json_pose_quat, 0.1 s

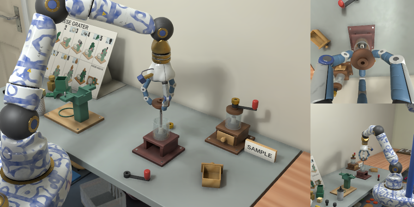R 386 -316 1053, 1 0 -100, 80 60 1, 51, tips 0 -33 146, 30 17 146, -29 17 146. Base. Camera -769 -728 1708, 82 31 -47, 35 -94 0
{"arm": {"position": [0.386, -0.316, 1.053], "rotation": [0.003, 0.445, 0.896, 0.002], "gripper": 0.051, "thumb": [0.000, -0.033, 0.146], "index": [0.030, 0.017, 0.146], "middle": [-0.029, 0.017, 0.146]}, "base": [0.000, 0.000, 0.000]}

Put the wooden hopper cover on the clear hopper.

{"arm": {"position": [0.386, -0.316, 1.049], "rotation": [0.003, 0.445, 0.895, 0.000], "gripper": 0.037, "thumb": [0.000, -0.021, 0.142], "index": [0.013, 0.007, 0.140], "middle": [-0.013, 0.009, 0.140]}}
